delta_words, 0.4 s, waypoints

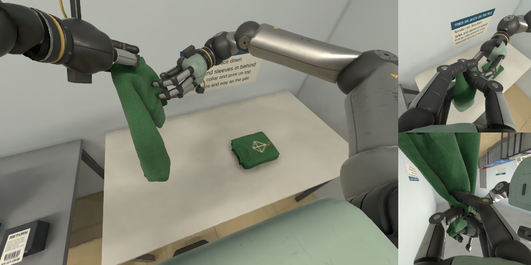R -102 263 362, -74 23 -63, 64 -2 -76, 0, tips 0 -2 143, 23 -13 139, 0 13 150, -23 -10 142. L -155 174 352, 27 56 78, 95 0 -32, 0, tips 0 4 141, 23 14 139, 0 -11 150, -23 10 141. Base. Head -18 50. Camera 856, 0 77 64, 100 0 0

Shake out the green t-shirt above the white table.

R right 20 up 29 away 7 tipaway 6 cw 8 tipright 10 open 1t500523484i500500500m500472487r500494497 L up 1 near 1 tipaway 0 open 1t500482488i500501499m500526487r500504498 B500500500
